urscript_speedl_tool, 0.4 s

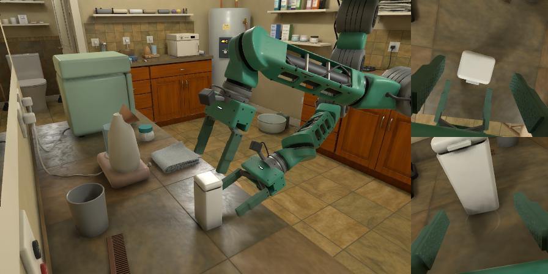R 53 415 555, -82 34 -46, -49 0 87, 91. L 8 286 531, -36 91 -19, -48 0 88, 91. Base. Camera 459, 0 40 91, 100 1 0

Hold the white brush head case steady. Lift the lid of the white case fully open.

speedl(in_tool([0.016, -0.001, 0.058, -0.02, 0.09, 0.01]), a=5) # right
rq_move(32) # right
speedl(in_tool([-0.034, 0.000, 0.015, 0.00, 0.02, 0.00]), a=5) # left
rq_move(32) # left
set_base([0.000, 0.000, 0.000])
